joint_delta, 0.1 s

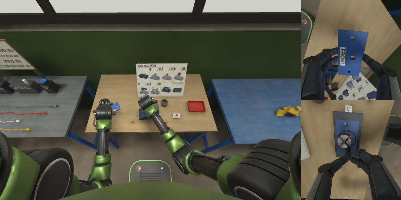R joints -34 9 92 -17 -64 -153, 516 37 116, 0 1 -100, -99 -16 0, 0, tips 0 -8 145, 12 7 146, -12 6 146. L joints 4 -14 120 -19 -50 -152, 499 282 172, 32 5 -95, 85 42 31, 53, tips 0 35 145, 12 -35 146, -12 -35 147. Torso joints 816. Base. Head 0 58. Camera 102 1 927, 53 0 -85, 0 -100 0

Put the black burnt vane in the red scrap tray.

R500502516503481493500t500501500i500498499m500500500 L500500501500499500485t500479495i500519496m500519496 B500500500
